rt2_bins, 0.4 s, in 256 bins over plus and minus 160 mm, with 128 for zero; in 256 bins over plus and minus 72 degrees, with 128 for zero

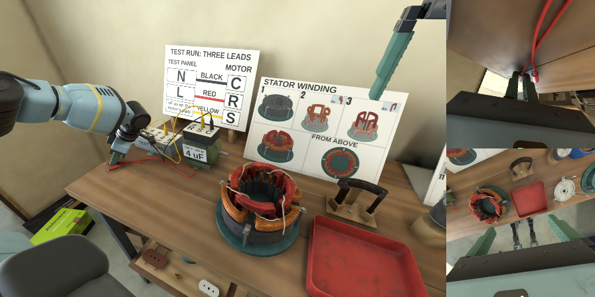R 506 -75 361, 0 0 -100, 0 -100 0, 110. L 444 634 16, -37 44 -82, -77 -64 0, 11. Base. Camera 206 43 435, 70 40 -59, 50 -87 0

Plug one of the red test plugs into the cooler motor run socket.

0 128 128 128 128 128 128 0 128 120 158 124 125 133 255 128 128 128
